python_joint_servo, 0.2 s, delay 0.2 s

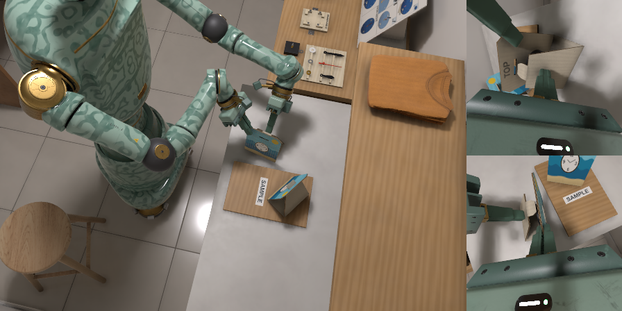R joints 71 5 -89 89 65 -117 -55, 526 11 900, 60 -16 -78, -10 -99 13, 2. L joints 52 7 -25 53 96 -100 -140, 585 57 865, -1 -70 -71, 9 71 -70, 0. Torso joints 339. Base. Camera 661 -557 2029, -12 38 -92, 94 35 2
right.servo_j([1.238, 0.084, -1.545, 1.554, 1.132, -2.034, -0.956])
right.gripper.move(0.002)
left.servo_j([0.914, 0.121, -0.429, 0.930, 1.673, -1.743, -2.450])
left.gripper.move(0.000)
torso.move(0.339)
base.move(0.000, 0.000, 0.000)

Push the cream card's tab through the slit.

right.servo_j([1.241, 0.053, -1.551, 1.516, 1.143, -2.054, -0.962])
right.gripper.move(0.003)
left.servo_j([0.913, 0.123, -0.427, 0.932, 1.675, -1.745, -2.450])
left.gripper.move(0.001)
